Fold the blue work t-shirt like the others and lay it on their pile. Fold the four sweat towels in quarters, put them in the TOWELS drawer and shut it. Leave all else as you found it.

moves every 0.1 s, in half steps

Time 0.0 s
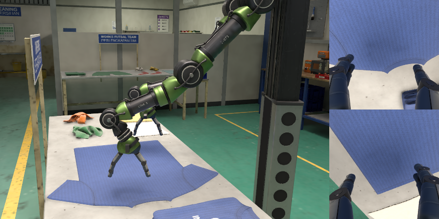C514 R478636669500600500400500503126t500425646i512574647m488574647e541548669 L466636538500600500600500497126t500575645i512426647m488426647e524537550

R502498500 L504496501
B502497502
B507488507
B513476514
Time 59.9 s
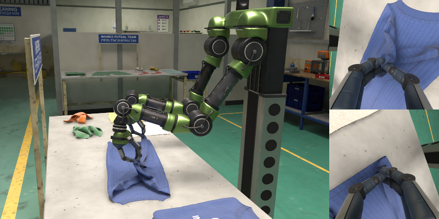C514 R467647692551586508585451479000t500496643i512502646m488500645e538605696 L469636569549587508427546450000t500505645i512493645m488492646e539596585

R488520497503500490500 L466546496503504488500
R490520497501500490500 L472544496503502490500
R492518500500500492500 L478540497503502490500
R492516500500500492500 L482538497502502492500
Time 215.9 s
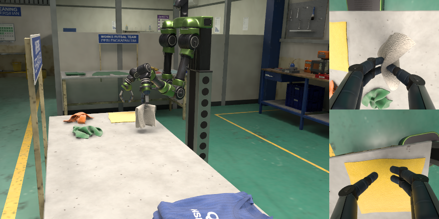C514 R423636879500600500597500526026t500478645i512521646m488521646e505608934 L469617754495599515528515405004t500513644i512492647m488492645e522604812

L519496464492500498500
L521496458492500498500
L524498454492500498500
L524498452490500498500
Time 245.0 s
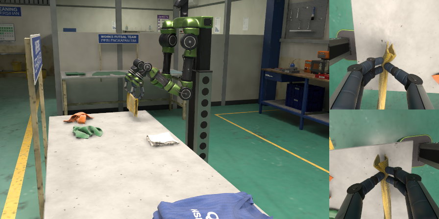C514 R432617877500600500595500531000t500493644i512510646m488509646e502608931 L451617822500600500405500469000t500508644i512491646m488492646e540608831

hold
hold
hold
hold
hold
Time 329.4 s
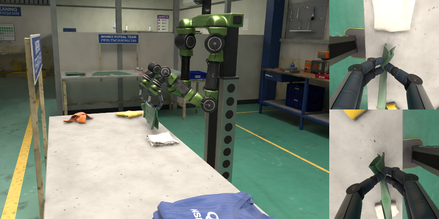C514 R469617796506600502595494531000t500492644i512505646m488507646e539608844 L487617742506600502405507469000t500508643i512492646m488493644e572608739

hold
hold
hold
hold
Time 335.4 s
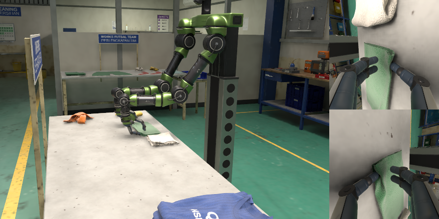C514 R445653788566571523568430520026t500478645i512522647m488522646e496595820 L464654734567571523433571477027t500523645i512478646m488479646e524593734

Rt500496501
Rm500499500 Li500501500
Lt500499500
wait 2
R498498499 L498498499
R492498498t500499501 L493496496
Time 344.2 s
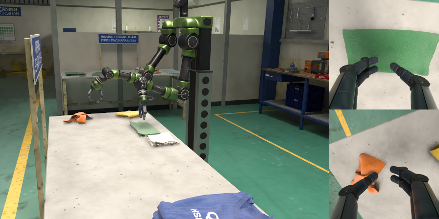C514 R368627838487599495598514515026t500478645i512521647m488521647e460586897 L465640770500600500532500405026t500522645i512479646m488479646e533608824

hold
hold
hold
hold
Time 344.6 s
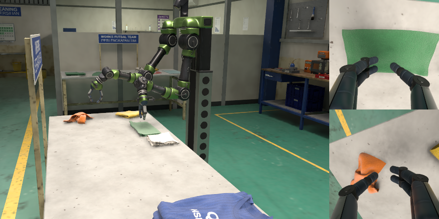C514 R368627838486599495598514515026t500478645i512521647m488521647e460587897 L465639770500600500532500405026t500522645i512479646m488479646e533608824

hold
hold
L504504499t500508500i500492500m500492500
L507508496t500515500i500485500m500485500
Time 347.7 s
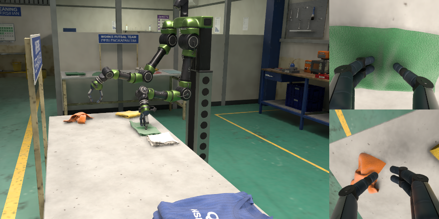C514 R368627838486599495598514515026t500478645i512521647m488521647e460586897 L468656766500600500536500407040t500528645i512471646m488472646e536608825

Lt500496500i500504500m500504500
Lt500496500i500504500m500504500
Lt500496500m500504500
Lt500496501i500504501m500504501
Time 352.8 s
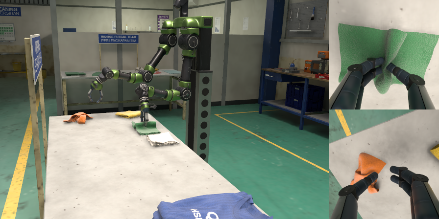C514 R368627838486599495598514515026t500478645i512521647m488521647e460587897 L468650765500600500535500406003t500513644i512492646m488493646e536608825

L501434502500502500500
L502434500
L502434499502508500500
L501434496504512501500
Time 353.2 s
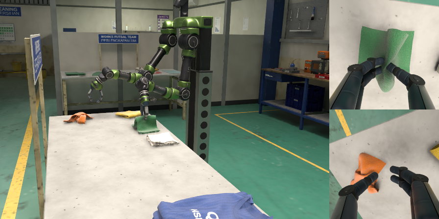C514 R368627838486599495598514515026t500478645i512521647m488521647e460587897 L468638765499600500534501406003t500513644i512492646m488493646e534608824

L500434492506518501500
L499434485507522504500
L499436479507524504500
L498438475507524504500
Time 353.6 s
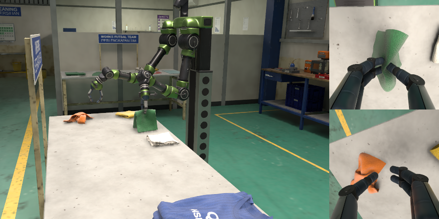C514 R368627838486599495598514515026t500478645i512521647m488521647e460587897 L468627763498600505522505403003t500512644i512492646m488493646e531607821

L496442474507522504500
L496448474505520503500
L497458479505516503500
L498468483503512503500
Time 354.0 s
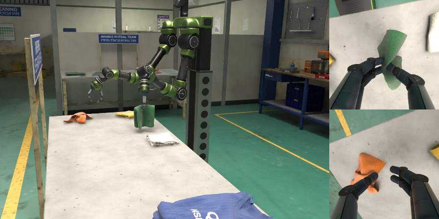C514 R368627838486599495598514515026t500478645i512521647m488521647e460587897 L467618758497600509510509401003t500512644i512492646m488493646e526606816

L500480490502508500500
hold
hold
L501498502
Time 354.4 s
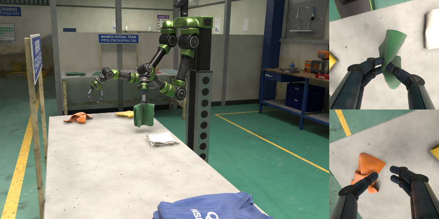C514 R368627838486599495598514515026t500478645i512521647m488521647e460587897 L466616757497599510507510401003t500512644i512492646m488493646e524605814

hold
hold
hold
hold
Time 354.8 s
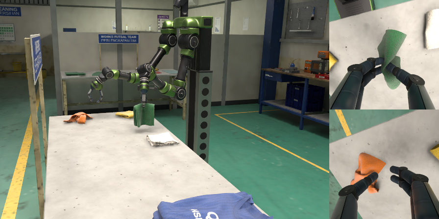C514 R368627838486599495598514515026t500478645i512521647m488521647e460587897 L466616757497599510507510401003t500512644i512492646m488493646e524605814

hold
hold
hold
hold
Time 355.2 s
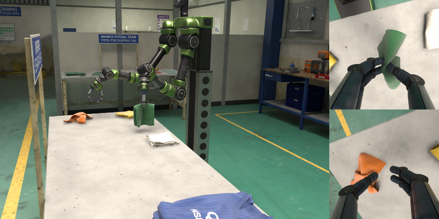C514 R368627838486599495598514515026t500478645i512521647m488521647e460587897 L466616757497599510507510401003t500512644i512492646m488493646e524605814

hold
hold
hold
hold
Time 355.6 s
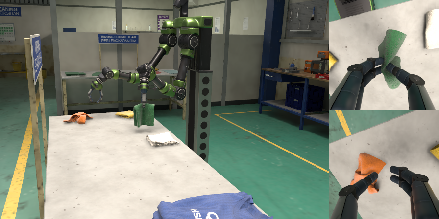C514 R368627838486599495598514515026t500478645i512521647m488521647e460587897 L466616757497599510507510401003t500512644i512492646m488493646e524605814

hold
hold
hold
hold
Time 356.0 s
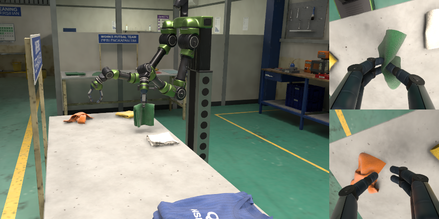C514 R368627838486599495598514515026t500478645i512521647m488521647e460587897 L466616757497599510507510401003t500512644i512492646m488493646e524605814

hold
hold
hold
hold
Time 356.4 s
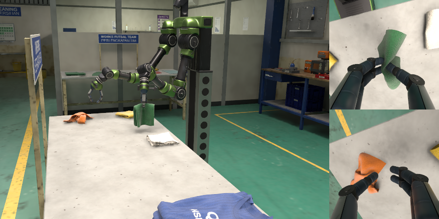C514 R368627838486599495598514515026t500478645i512521647m488521647e460587897 L466616757497599510507510401003t500512644i512492646m488493646e524605814

hold
hold
hold
hold
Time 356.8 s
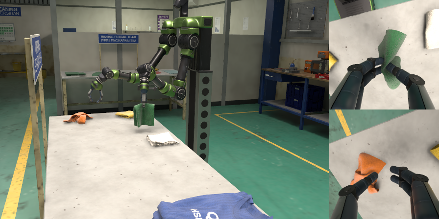C514 R368627838486599495598514515026t500478645i512521647m488521647e460587897 L466616757497599510507510401003t500512644i512492646m488493646e524605814

hold
L499498498498502501500
L494498490
L491498486498504501500
L488496481496506501500
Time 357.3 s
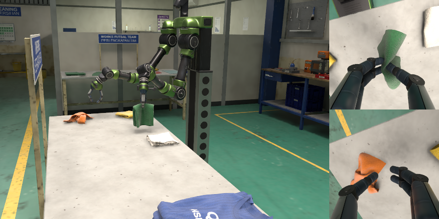C514 R368627838486599495598514515026t500478645i512521647m488521647e460587897 L465616755496600509505509401003t500512644i512492646m488493646e524605814

L489496479496506501500
L487496478496506501500
L485496476496506501500
L486496474493508502500
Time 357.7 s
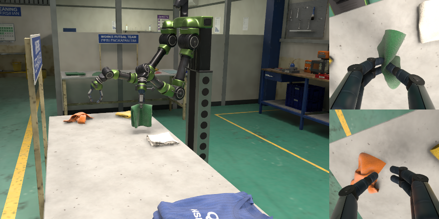C514 R368627838486599495598514515026t500478645i512521647m488521647e460587897 L463616750496600507502507400003t500512644i512492646m488493646e522604812

L484496471493508502500
L483496469493508502500
L481496467493508502500
L482496465493508502500
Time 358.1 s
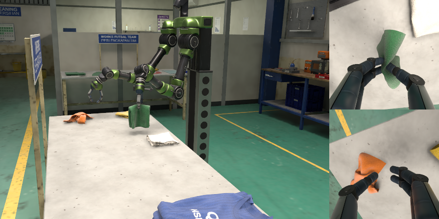C514 R368627838486599495598514515026t500478645i512521647m488521647e460587897 L459616745495600503497503400003t500512644i512492646m488493646e520603809

L482496463491510502500
L481496460491510502500
L479496458491510502500
L478496456491510504500
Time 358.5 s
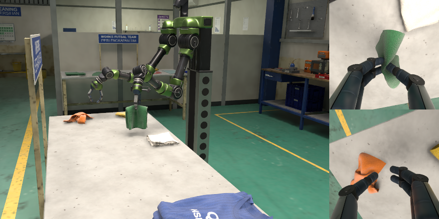C514 R368627838486599495598514515026t500478645i512521647m488521647e460587897 L456615737494600499491499400003t500512644i512492646m488493646e517602806

L479496452491512504500
L479498450489512503500
L478496447489512502500
L476496447489514502500
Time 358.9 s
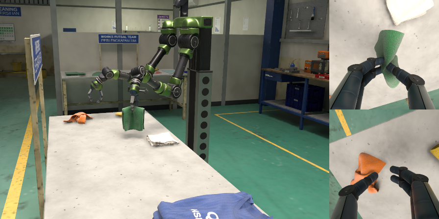C514 R368627838486599495598514515026t500478645i512521647m488521647e460587897 L452615728493600494484493401002t500512644i512492646m488494646e515600803

L475496442489514503500
L475496441489514503500
L476498437489512502500
L475498434492510500500
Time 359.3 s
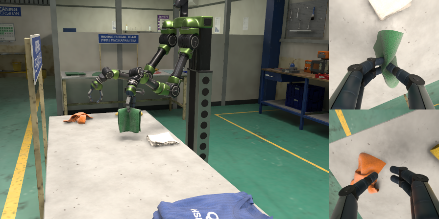C514 R368627838486599495598514515026t500478645i512521647m488521647e460587897 L447615717491599489477488403002t500512644i512492646m488494645e512597798

L475498432492510500500
L476498430494510501500
L478498431494510501500
L478496429494508501500
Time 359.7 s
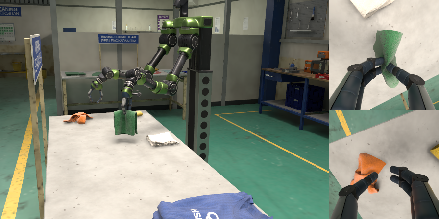C514 R368627838486599495598514515026t500478645i512521647m488521647e460587897 L442616704491599487472485405002t500512644i512492646m488494645e508592790

L478496429492508500500
L478498429492510500500
L480498429492510500500
L482498430492510500500
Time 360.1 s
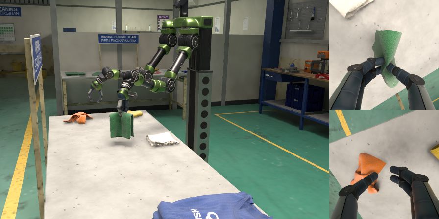C514 R368627838486599495598514515026t500478645i512521647m488521647e460587897 L438616691491598484467481408002t500512644i512492645m488494645e504586782

L481498434494510501500
L482500438494510501500
L484500440492508500500
L483500442492508500500
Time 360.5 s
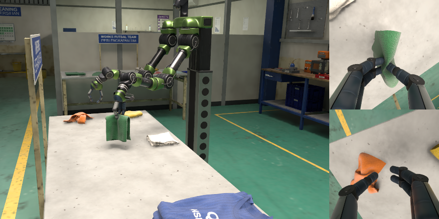C514 R368627838486599495598514515026t500478645i512521647m488521647e460587897 L435616680490598481462478410002t500512644i512492645m488494645e501578775

L483502444492506500500
L483504444491506502500
L484510447491504504500
L486512449491504504500
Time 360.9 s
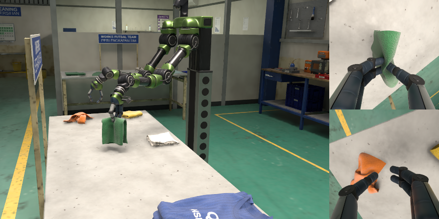C514 R368627838486599495598514515026t500478645i512521647m488521647e460587897 L432618669489597477459474412002t500512644i512492645m488494645e498569768

L489514460
L492514475493504502500
L499516494491504504500
L505516505491502504500
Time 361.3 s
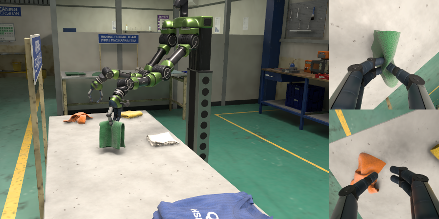C514 R368627838486599495598514515026t500478645i512521647m488521647e460587897 L430622665487596473458470414002t500512644i512492645m488494645e496562764

L506512510
hold
hold
hold
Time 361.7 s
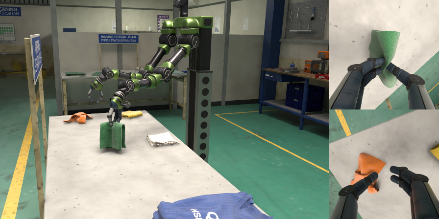C514 R368627838486599495598514515026t500478645i512521647m488521647e460587897 L430623665486595472459469415002t500512644i512492645m488494645e497566766

hold
hold
L503494505
L502494507
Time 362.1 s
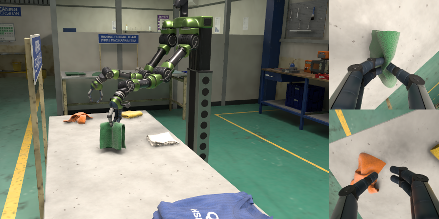C514 R368627838486599495598514515026t500478645i512521647m488521647e460587897 L430623665486595472459469415002t500512644i512492645m488494645e497566766

L502494507
hold
hold
hold
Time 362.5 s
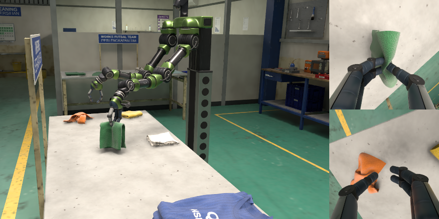C514 R368627838486599495598514515026t500478645i512521647m488521647e460587897 L430623666486595472459469415002t500512644i512492645m488494645e497566766

hold
L507504512496500501500
L510512519493500502500
L512520526493502502500
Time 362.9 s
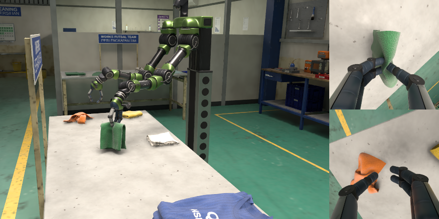C514 R368627838486599495598514515026t500478645i512521647m488521647e460587897 L431624667485594470459467415002t500512644i512492645m488494645e498569768

L512518526493502504500
L514520528493500504500
L514520528493500502500
L514518528493500502500i500517492
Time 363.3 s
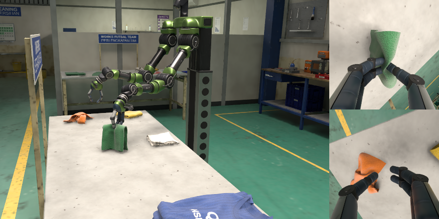C514 R368627838486599495598514515026t500478645i512521647m488521647e460587897 L433628671483593467459463417002t500512644i512492645m488494645e501577774

L516518529493500502500
L515518530493500502500
L515518530493500502500
L515518530493500502500
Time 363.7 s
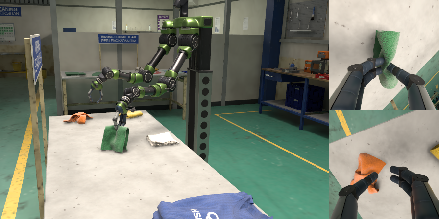C514 R368627838486599495598514515026t500478645i512521647m488521647e460587897 L435632676482591463460459418002t500512644i512492645m488494645e505584779

L515518530493502502500
L515518530493502502500
L515518530493500502500
L515518530493500504500
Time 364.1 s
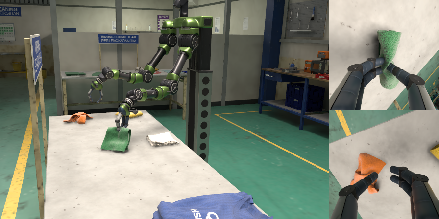C514 R368627838486599495598514515026t500478645i512521647m488521647e460587897 L438635681480589460461455420002t500512644i512493645m488494645e509589785

L515518530
L515520530495500503500
L515520530493500502500
L513520530493500502500
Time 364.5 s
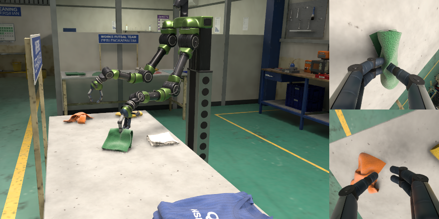C514 R368627838486599495598514515026t500478645i512521647m488521647e460587897 L440639685479588457462452421002t500512644i512493645m488494645e512594790

L515520530493500502500
L515520530493500502500
L515520530493500502500
L516520529493500502500
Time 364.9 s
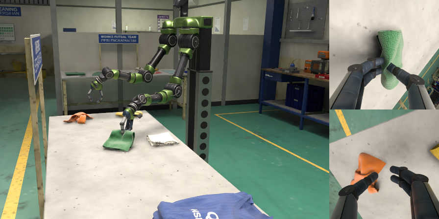C514 R368627838486599495598514515026t500478645i512521647m488521647e460587897 L442643690478586454463449423002t500512644i512493645m488494645e516598796

L514518528493502502500
L512518528493502502500
L512516528495500503500
L512514526495500503500
